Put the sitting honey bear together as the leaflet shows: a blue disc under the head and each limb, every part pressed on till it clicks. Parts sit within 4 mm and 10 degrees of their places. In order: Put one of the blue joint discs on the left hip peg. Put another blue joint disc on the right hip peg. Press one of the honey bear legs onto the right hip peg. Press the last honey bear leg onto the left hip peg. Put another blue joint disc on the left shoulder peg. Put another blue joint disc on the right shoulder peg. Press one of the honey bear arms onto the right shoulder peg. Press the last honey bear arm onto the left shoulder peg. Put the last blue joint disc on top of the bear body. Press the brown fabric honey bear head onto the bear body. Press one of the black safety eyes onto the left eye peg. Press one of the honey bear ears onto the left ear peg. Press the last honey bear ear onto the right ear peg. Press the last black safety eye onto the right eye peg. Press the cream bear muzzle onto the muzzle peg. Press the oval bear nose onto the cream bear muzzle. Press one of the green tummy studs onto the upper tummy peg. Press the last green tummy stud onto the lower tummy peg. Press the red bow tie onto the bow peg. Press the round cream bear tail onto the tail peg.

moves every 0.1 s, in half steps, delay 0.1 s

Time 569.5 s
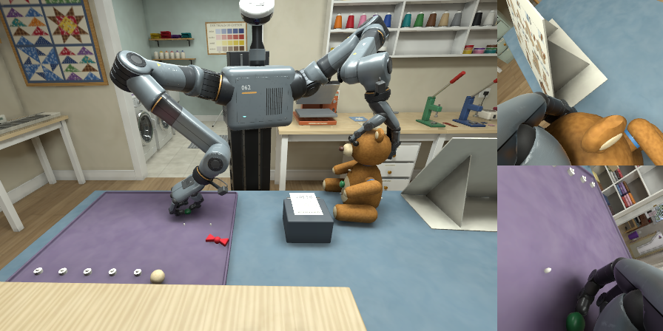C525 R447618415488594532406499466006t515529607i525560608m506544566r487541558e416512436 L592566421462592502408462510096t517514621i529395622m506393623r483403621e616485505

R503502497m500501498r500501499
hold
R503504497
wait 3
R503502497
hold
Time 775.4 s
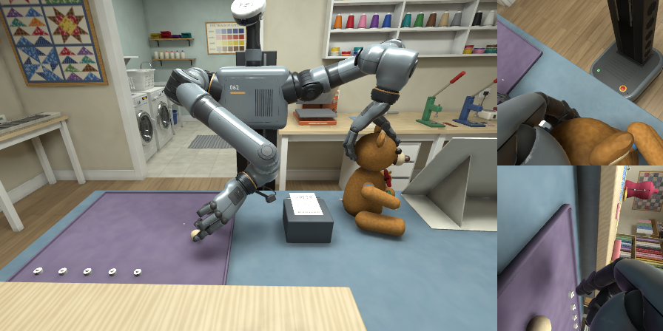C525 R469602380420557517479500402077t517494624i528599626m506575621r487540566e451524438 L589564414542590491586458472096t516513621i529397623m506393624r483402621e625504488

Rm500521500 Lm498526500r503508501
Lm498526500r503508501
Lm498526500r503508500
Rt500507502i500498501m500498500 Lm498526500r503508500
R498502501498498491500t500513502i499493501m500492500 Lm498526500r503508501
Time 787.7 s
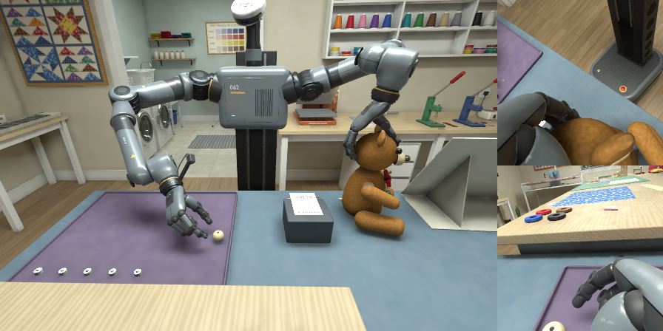C525 R469608382569572491487500401030t517514623i526578625m506544575r487540566e389538472 L589564414541591491586458472096t517514621i529397624m506394624r483402621e625504488

R506506500 Lm498525500r503509501
R520516499 Lm498525500r503509501
R531524497e536456443 Lm498525500r503508501
R531524497e549436435 Lm498525500r503508501e500500500
R519518494e542452451 Lm498525500r503508501e499498498
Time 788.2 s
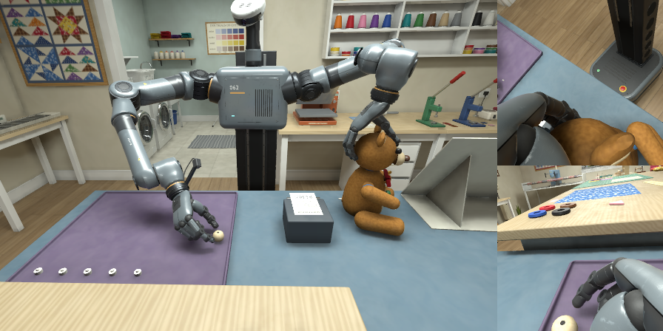C525 R474612381569572491487500401030t517514623i526578625m506544575r487540566e393534466 L589564414542590491586458472096t517513621i529397624m506394624r483402621e625504488

R513514497e525480474 Lm498525500r503508500
R504510499 Lm498525500r503508500
R500504500 Lm498525500r503508500
Lm498525500r503509501
Lm498525500r503509501
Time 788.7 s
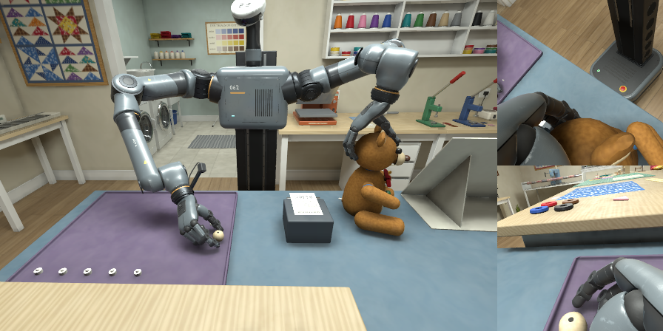C525 R476615380569572491487500401030t518514623i526578625m506544575r487540566e399528459 L589564414542591491586458472096t517514621i529397624m506394624r483402621e625504488

Rt498501500 Lm498525500r503509501
Rt499505500i500495500 Lm498525500r503508501
R498500501 Lm498525500r503508501
Rt499505500 Lm498525500r503508501
Rt499504500i500496500 Lm498525500r503508500
Rt499504500i500496500 Lm498525500r503508500
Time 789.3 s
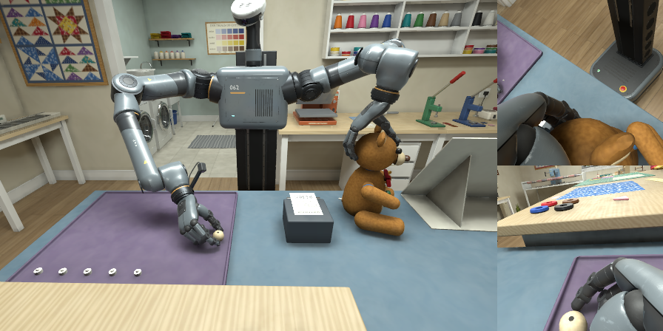C525 R476615381569572491487500401024t518518624i526573625m506544575r487540566e398528459 L589564414542591491586458472096t517514621i529397624m506394624r483402621e625504488

R499500498t499504500i500496500 Lm498525500r503508500
Rt499505500i500496500 Lm498525500r503509501
Rt499505500i500496500 Lm498525500r503509501
Rt499505500i500496500 Lm498525500r503509501
R498500501t499501500i500500501 Lm498525500r503508501
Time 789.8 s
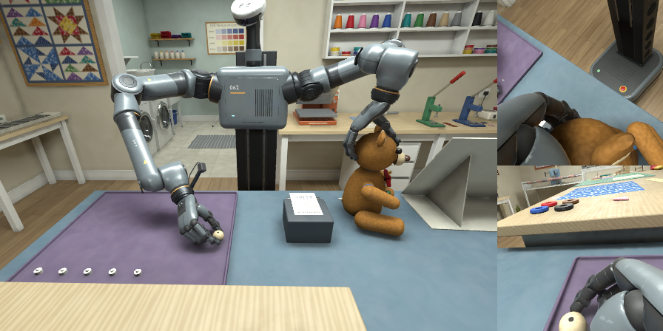C525 R476615381569572491487500401017t518522624i525567625m506544575r487540566e398528460 L589564414542591491586458472096t517514621i529397624m506394624r483402621e625504488

Rt500507498i500495498m500500499r500500499 Lm498525500r503508501
Rt500512497i499489496m500500497r500500497 Lm498525500r503508501
Rt500508498i499492497 Lm498525500r503508501
Rt500505499i500494499m500500497r500500497 Lm498525500r503508500
Rm500500497r500500497 Lm498525500r503508500
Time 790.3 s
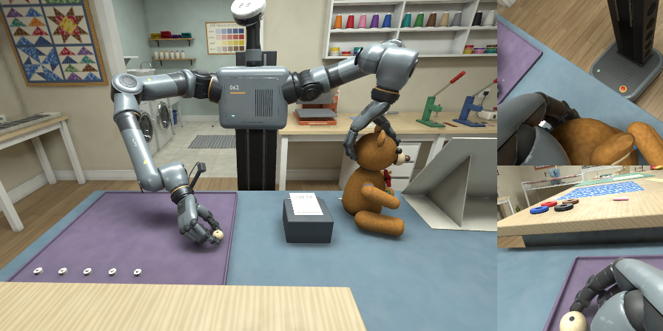C525 R476615381569572491487500401014t517524623i525566624m506544572r487540564e398528460 L589564414541591491586458472096t517513621i529397624m506394624r483402621e625504488

R500492500m500500497r500500497 Lm498525500r503508500
R500480500500500503500m500500497r500500497 Lm498525500r503509501
R499476498498496510500m500500497r500500497 Lm498525500r503509501
R497482500497490518500 Lm498525500r503509501
R496488498497486524500m500500497r500501498 Lm498525500r503508501
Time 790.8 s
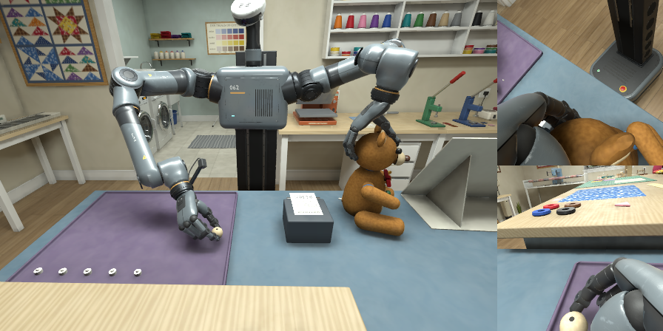C525 R476611380565575492489499401015t517524623i525567625m506544567r487540559e400523459 L589564414542591491586458472096t517514621i529397624m506394624r483402621e625504488

R495490497496484529500 Lm498525500r503508501
R495492497496482532500 Lm498525500r503508501
R496492495495482531500t502506499i500493498m500501499r500502499 Lm498525500r503508501
R495494497495484531500i500494498 Lt502453501m498525500r503508500
R493492498496484532500 Lm498525500r503508500
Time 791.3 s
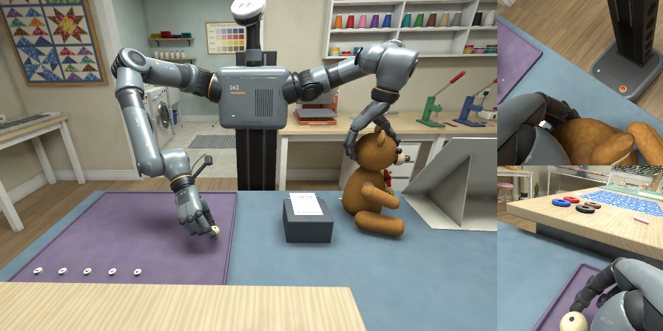C525 R474610380543590497506494400015t517524623i525566625m506544565r487542557e408510454 L589564414542591491586458472096t517513621i529397624m506394624r483402621e625504488

R495492497496482532500i499494498 Lm498525500r503508500
R496492498496482532500 Lm498525500r503509501
R496494498496484532500 Lm498525500r503509501
R497494500496484532500 Lm498525500r503509501
R496494498496482532500e567466496 Lm498525500r503508501
